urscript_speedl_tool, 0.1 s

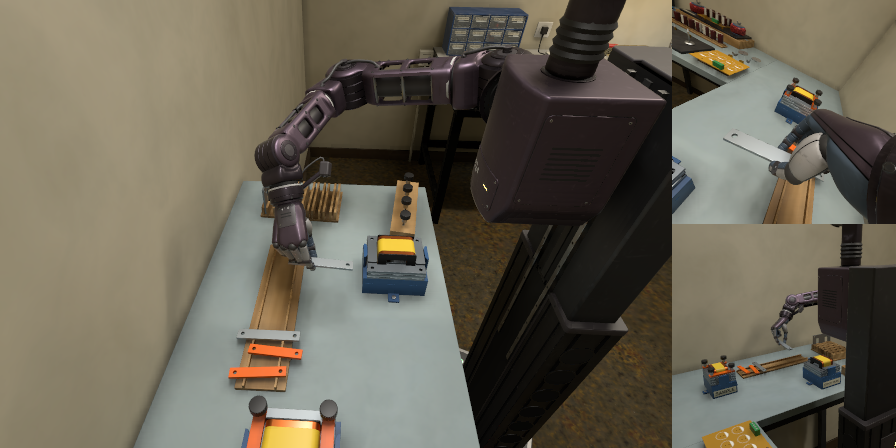R -40 516 488, 32 95 -5, -6 -3 -100, 7, tips 13 25 104, 13 52 105, 6 37 53, -9 35 47, -18 35 43. Base. Camera 662, 0 66 75, 100 -1 0

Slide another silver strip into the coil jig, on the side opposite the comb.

speedl(in_tool([0.166, -0.085, 0.096, -0.03, 0.31, 0.06]), a=5)
rq_move(255)
set_thumb([0.000, 0.000, 0.000])
set_index([0.000, 0.000, 0.000])
set_middle([0.000, 0.000, 0.000])
set_ring([0.000, 0.000, 0.000])
set_little([0.000, 0.000, 0.000])
set_base([0.000, 0.000, 0.00])
